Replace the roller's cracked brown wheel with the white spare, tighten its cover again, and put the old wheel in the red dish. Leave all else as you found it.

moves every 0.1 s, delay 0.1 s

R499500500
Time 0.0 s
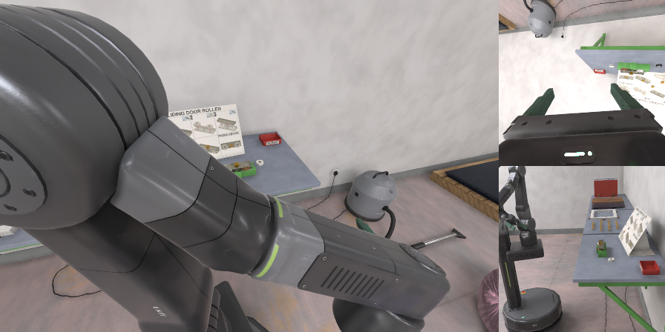C537 R552602321520542588404527509110e471513276

B500497500
B502489500
B503477500
B505465500
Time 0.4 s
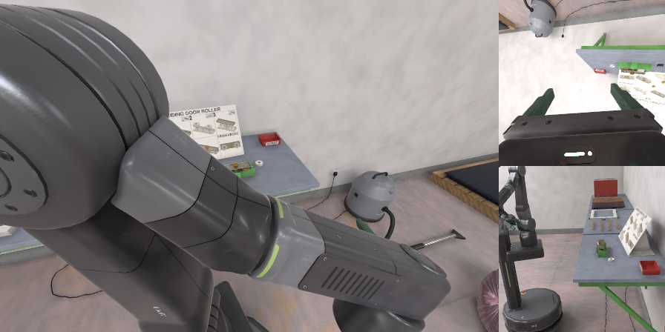C537 R552602321520542588404527509110e472513277

B506456500
B507448500
R500500502 B508442500
B509438500
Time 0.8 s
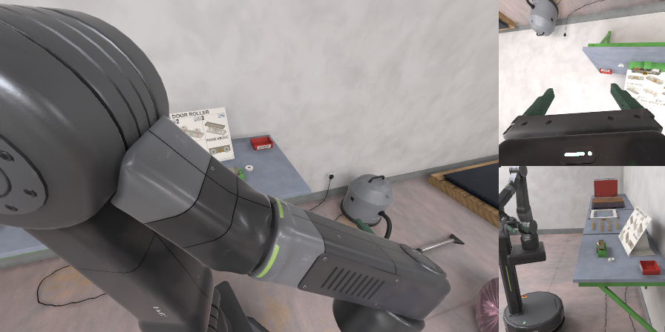C537 R552602321520542588404527509110e469513275

B509436500
B509436500
B509438500
B508442500
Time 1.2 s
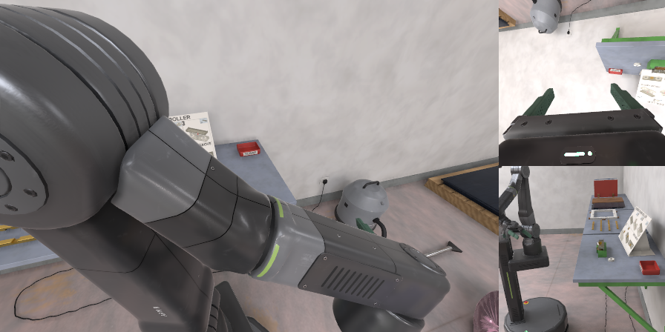C537 R552602321520542588404527509110e468513274

B507448500
B506456500
B505466500
B504477500
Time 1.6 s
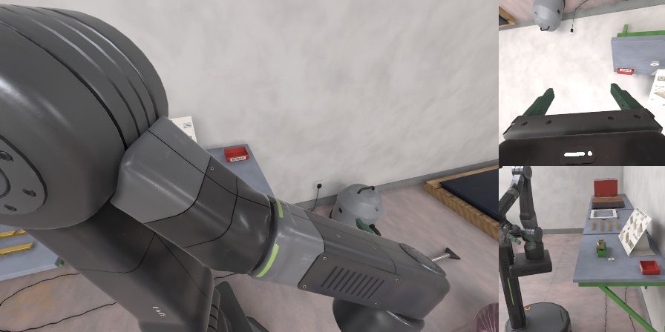C537 R551602321520542588404527509110e470513276

B502489500
hold
hold
hold
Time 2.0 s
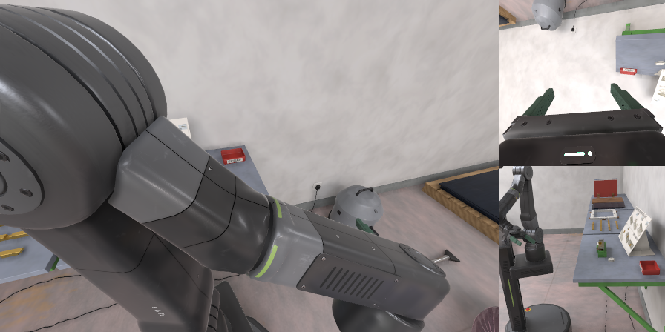C537 R551602321520542588404527509110e470513276

hold
R494503508499499506460
R488507516497498514460
R480512526495498523460
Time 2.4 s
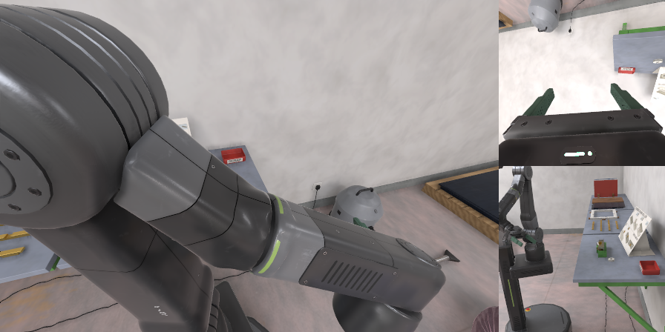C537 R550603324516544588402521507110e471513277

R473515535492497531500
R468517540488498535500
R464518540484500536460
R461518538480502534475
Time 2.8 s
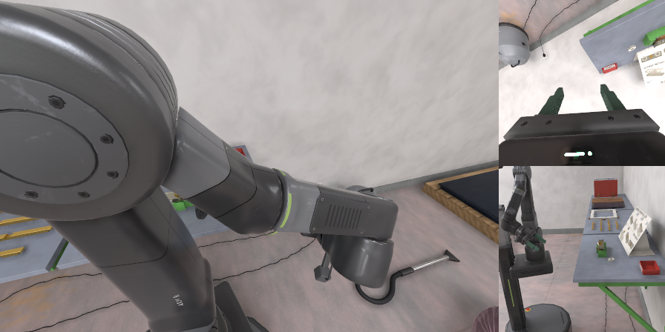C537 R538610339489558581403475505060e475513278

R460517536477503531500
R459516534475506527500
R458516532473508523500
R456515530471509518500
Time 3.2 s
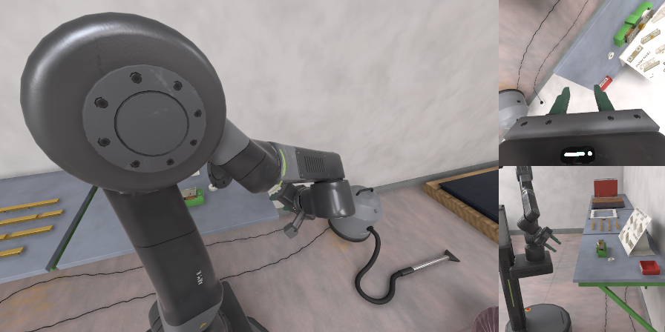C537 R521618354465573558424441528046e479513284

R456513528470511514500
R455512526471513510500
R454511525473514506500
R453509524474514501500
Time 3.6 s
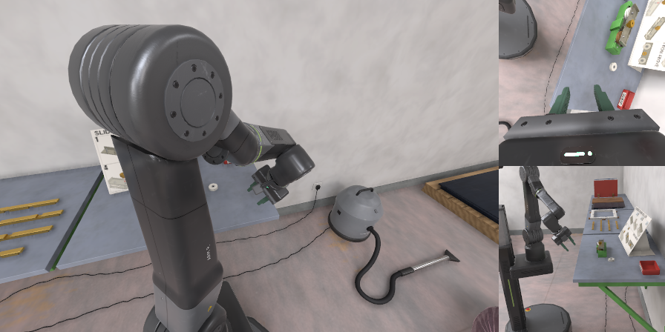C537 R502624367457585529443449564046e479514293

R453508522476515498500
R453507520480516495500
R452506518482517493500
R451505517485517492500
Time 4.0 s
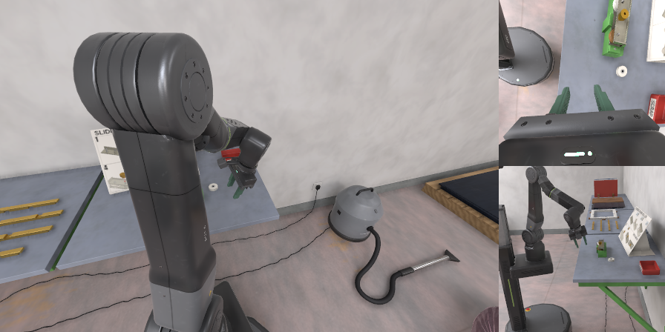C537 R482628376466594507459478589046e475516302

R450504515488517491500
R450502512491517490500
R449501511494516489500
R448501508497516489500
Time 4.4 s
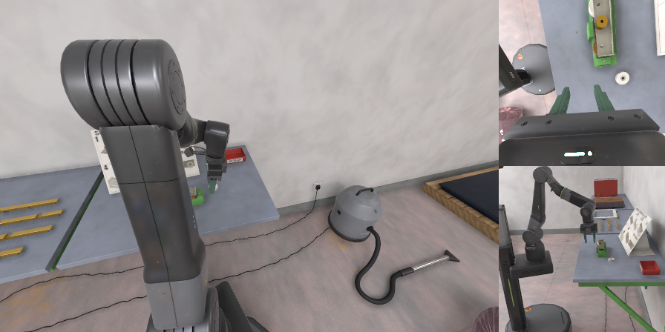C537 R460629383481598497481499598046e466518308

R448501506499516490500
R451500503500515492500
R455500502501513493500
R466499501502510494500
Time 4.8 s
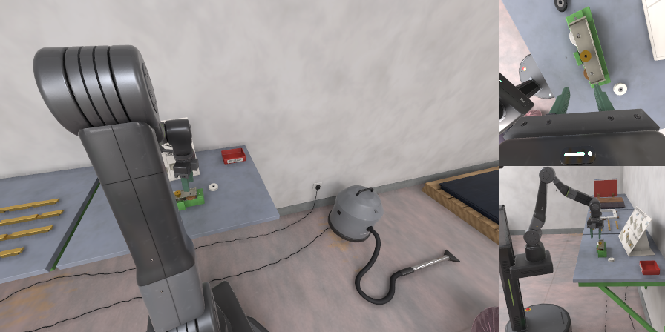C537 R440630385494600497501503600046e456519311

R478499499502507496500
R490499499
R497499499
R500499500
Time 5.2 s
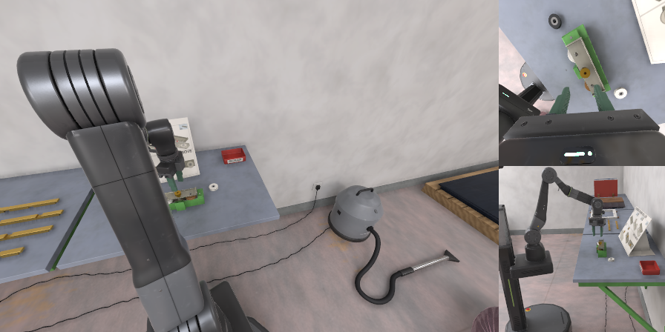C537 R430630386501600500512500599046e450520311

hold
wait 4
R501499498
hold
hold
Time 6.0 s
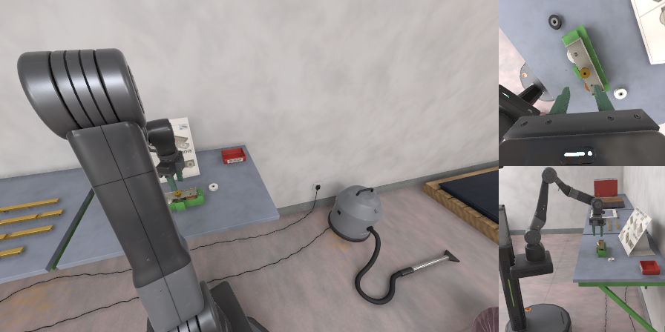C537 R429629386500600500512500599046e451520311

hold
R496508501
R493517503500501500500
R491525506
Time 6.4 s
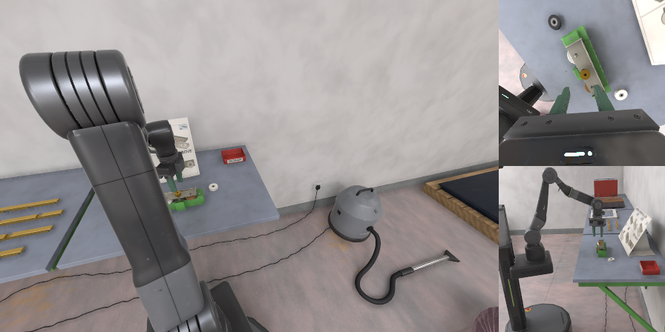C537 R428632386500600500512500599046e450521312

R491529506
R494526503
R498519500
R500509499
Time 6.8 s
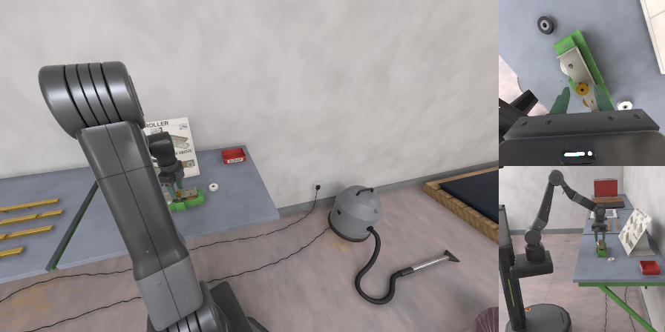C537 R425642388500600499513501599046e445525320

hold
R500500499
hold
hold
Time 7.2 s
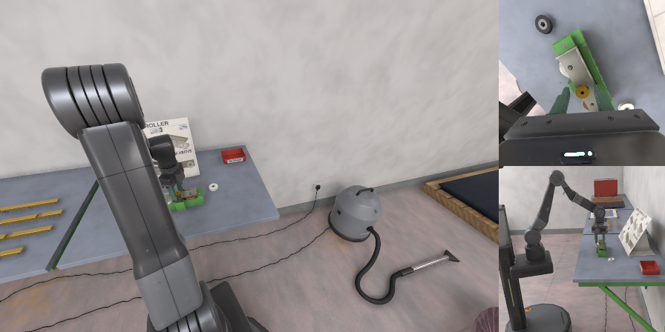C537 R425645388500600500513500599046e444526321

hold
R501499499500500500460
R501499499500500500460
R501499499500500500460
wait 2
R500499499501500500471
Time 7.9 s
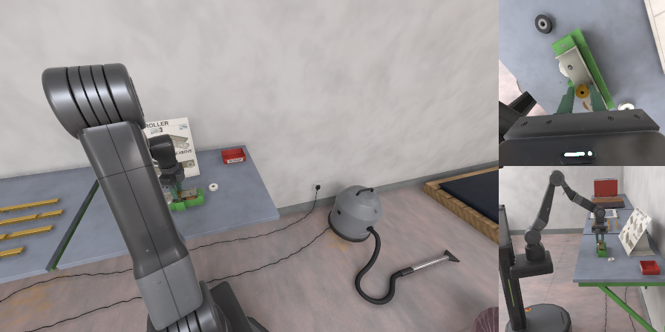C537 R425645388500600500513500599023e444526321

hold
hold
R500499499500493500500
R500499499500480500500
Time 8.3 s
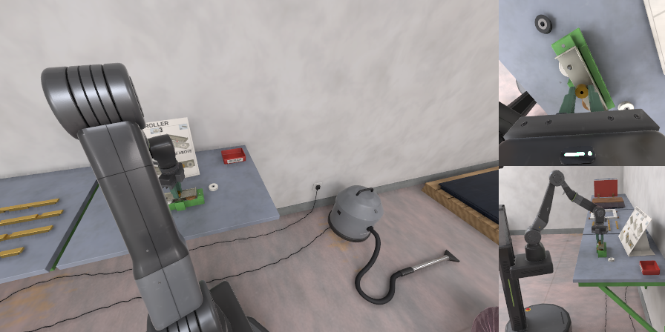C537 R425645388500600500512500599023e444526321

R500499499500467500500
R500499499500457500500
R500499499500451500500
R500499498500449501500
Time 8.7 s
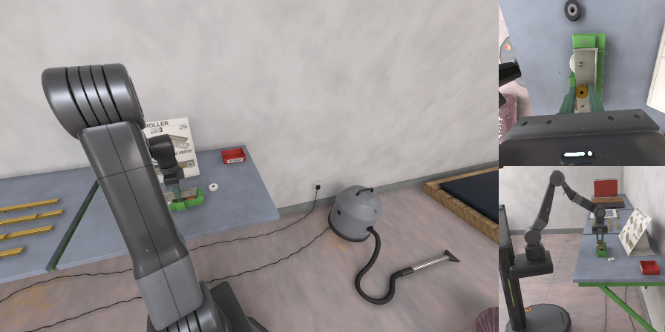C537 R425645388501600500459501591023e444526321

R500499498500449501500
R500500498500449500500
R500500498500449500500
R501500498499450500500
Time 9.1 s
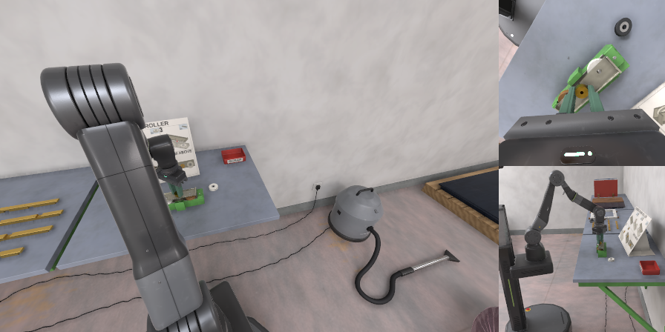C537 R425645388500600500407500536023e444526321

R501500498499450500500
R501500498499449500500
R501500498500449500500
R501500498500449500500
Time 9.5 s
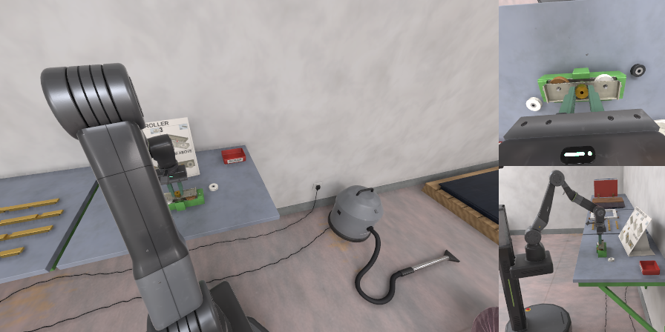C537 R425645389500600500408501461023e444526321

R501500498499449500500
R501500498499449500500
R502500498500449500500
R502500498499449500500
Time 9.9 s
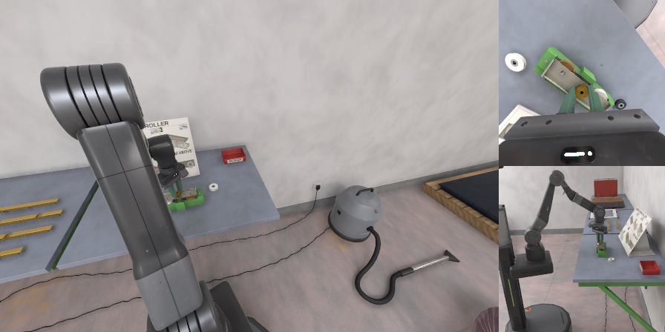C537 R425645388500600501461501408023e444526321

R502500498499450500500
R502500498500450500500
R501500499499449500500
R501500499499449500500
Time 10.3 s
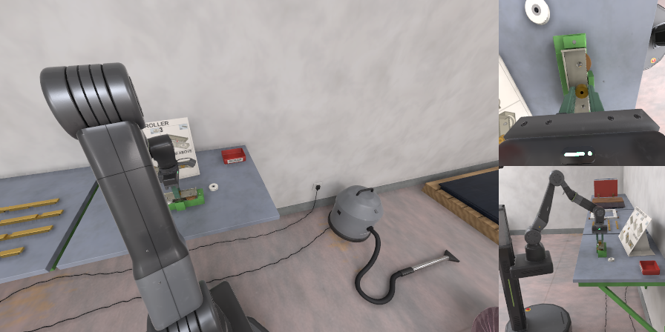C537 R425645388500600501527501404023e444525321

R501500499500449500500
R501500499500449500500
R501500499500449500500
R501500499500449500500
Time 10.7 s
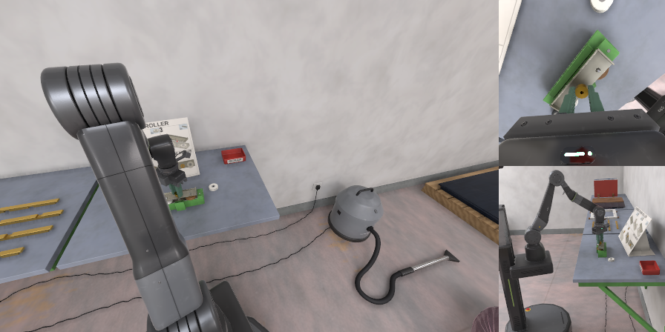C537 R425645388500600500591500458023e444526321

R501500499500454500500
R501500499500462500500
R501500499500474499500
R501500499500488499500
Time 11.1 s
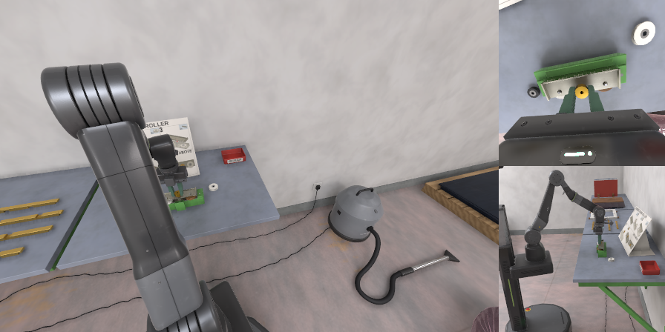C537 R425645388500600500598500520023e444526321

hold
hold
R500500499500500500511
hold
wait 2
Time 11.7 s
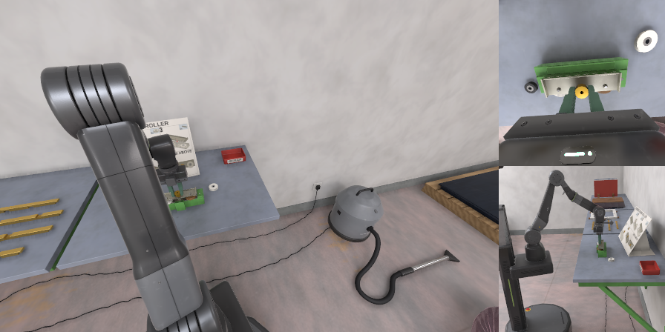C537 R425645388500600500596500526023e444526321

hold
hold
R501499499500503500500
R501499500500514500500
R501499500500528500500
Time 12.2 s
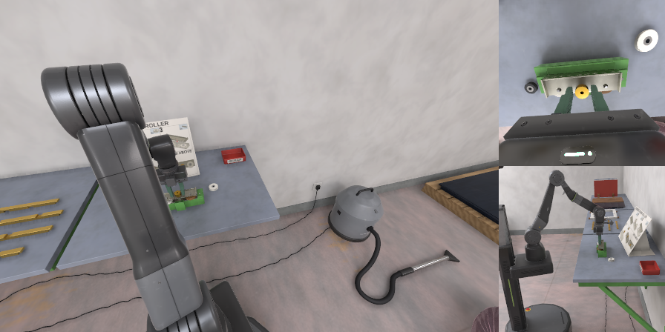C537 R425645388500600500597500525034e444526321

R500500499500542500500
R500500498500551500500
R500499499500554500500
R501499499500554499500
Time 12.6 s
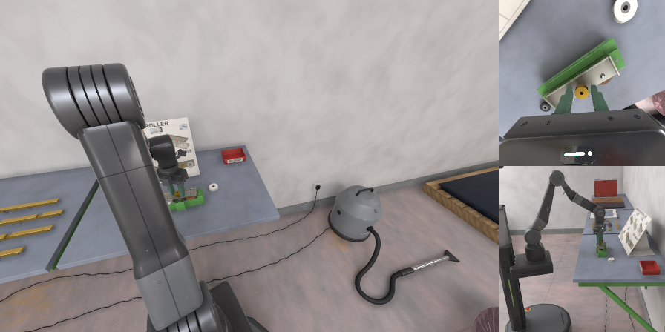C537 R425645388500600500594500467034e444526321

R501499499500554499500
R500499499500555500500
R500499499500555500500
R500500499500555500500
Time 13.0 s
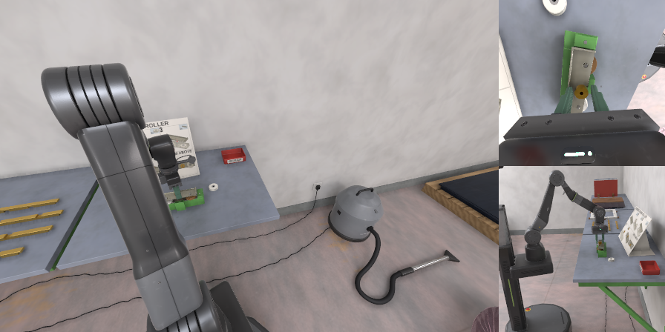C537 R425645388500600500540500408034e444526321

R500500499500555500500
R501499499500554500500
R501499499500554500500
R501499499500555500500
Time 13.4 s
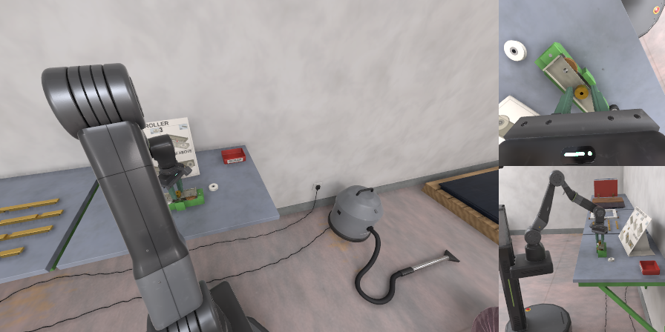C537 R425645388500600500459500409034e444526321

R500499499500555500500
R500499499500555500500
R500500499500555500500
R500500499500554500500
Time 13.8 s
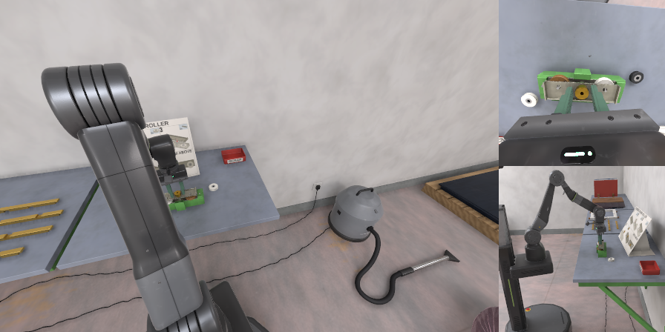C537 R425645388500600500405500469034e444526321

R501499499500554500500
R501499499500555500500
R500499499500555500500
R500499499500555500500
